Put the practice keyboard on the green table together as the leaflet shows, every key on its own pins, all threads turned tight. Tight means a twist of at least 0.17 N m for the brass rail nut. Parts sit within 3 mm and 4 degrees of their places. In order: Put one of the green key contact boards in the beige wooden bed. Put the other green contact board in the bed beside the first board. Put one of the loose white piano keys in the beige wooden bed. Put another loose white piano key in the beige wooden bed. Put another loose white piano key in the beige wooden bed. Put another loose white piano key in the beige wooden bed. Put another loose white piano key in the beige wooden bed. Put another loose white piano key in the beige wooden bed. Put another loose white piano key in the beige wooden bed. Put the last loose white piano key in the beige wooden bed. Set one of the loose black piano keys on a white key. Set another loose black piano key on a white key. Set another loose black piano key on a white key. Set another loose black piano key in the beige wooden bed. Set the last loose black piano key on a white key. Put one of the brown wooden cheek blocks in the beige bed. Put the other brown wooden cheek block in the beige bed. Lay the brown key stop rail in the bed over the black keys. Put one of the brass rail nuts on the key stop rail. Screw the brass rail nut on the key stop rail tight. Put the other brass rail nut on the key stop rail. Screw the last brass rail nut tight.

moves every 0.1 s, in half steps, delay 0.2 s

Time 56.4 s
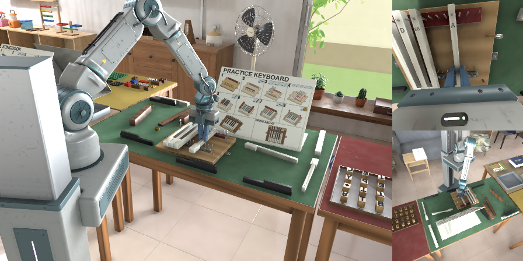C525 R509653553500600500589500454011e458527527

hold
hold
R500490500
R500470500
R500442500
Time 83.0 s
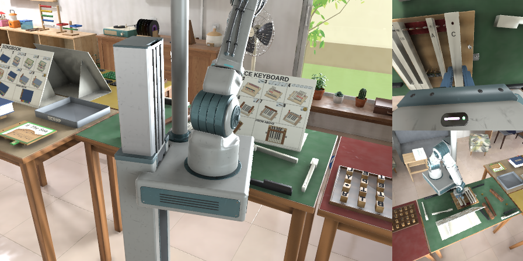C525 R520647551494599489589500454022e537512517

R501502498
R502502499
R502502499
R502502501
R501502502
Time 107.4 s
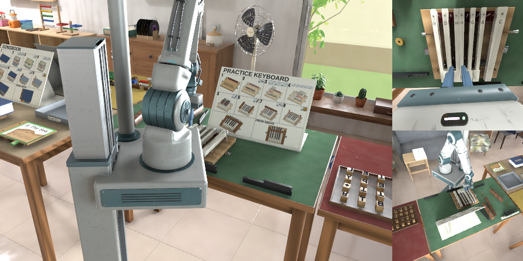C525 R486638559500600500593500464017e489503516

R498500499 B467498576
B465497579
B465497583
B464497583
B465497579
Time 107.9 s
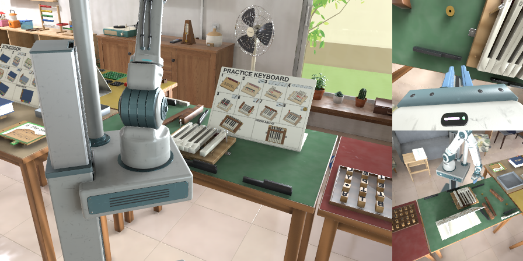C525 R444638558500600500600500490017e458503517

B466497576
B469498571
B472498564
B476498557
B479498548
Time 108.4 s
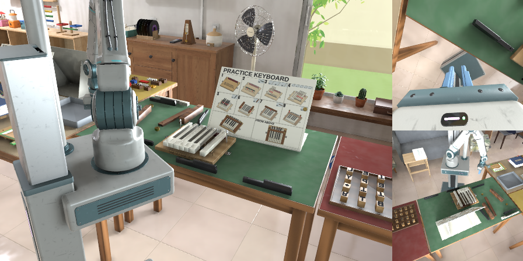C525 R403638545500600500598500518017e428503510

R502500501 B484499536
B489499524
R504500501 B494499513
R504500501 B501499507
B512499509
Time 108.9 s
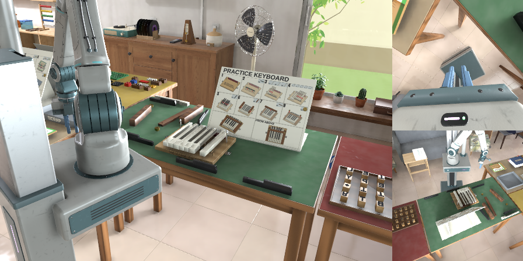C525 R384638534500600500595500532017e416503504

B526500519
R501500502 B539501531
B550502540
B558502544
B563503547
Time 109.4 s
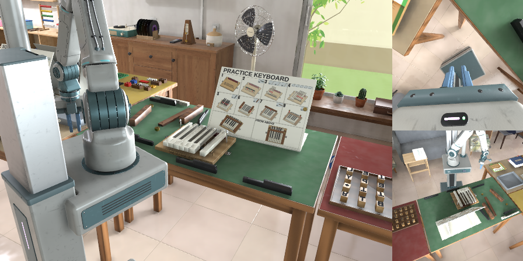C525 R387638540500600500593500537017e422503514

B565503549
B565503548
B561503544
B554503540
B545502532
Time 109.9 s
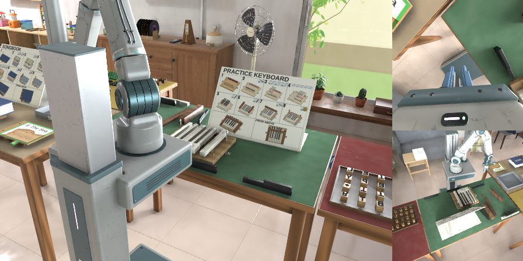C525 R395638560500600500585500552017e433503538

B533502522
B519501512
R501498498
hold
hold
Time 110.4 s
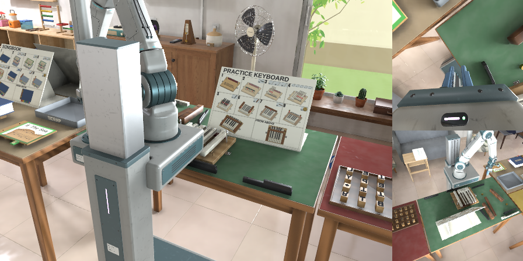C525 R397638569500600500581500559017e436503549

hold
hold
hold
R512500516500498500508 B500500500
R529502537500496500500
